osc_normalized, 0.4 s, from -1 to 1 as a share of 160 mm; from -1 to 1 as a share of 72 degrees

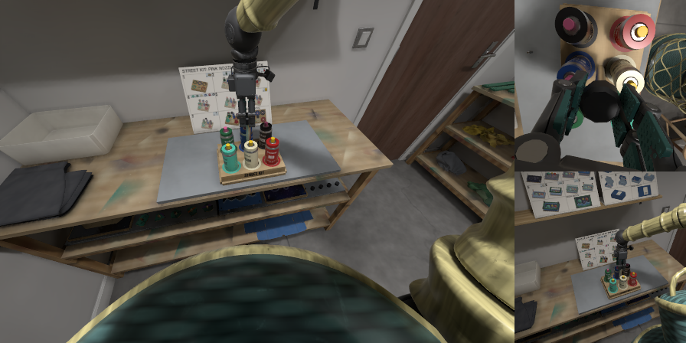R 643 10 1053, 0 0 -100, -100 3 0, 42. Camera 128 -3 1377, 65 -2 -76, -4 -100 0

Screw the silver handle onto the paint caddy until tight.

[0.000, 0.000, 0.000, 0.003, -0.003, -0.036, 0.50]
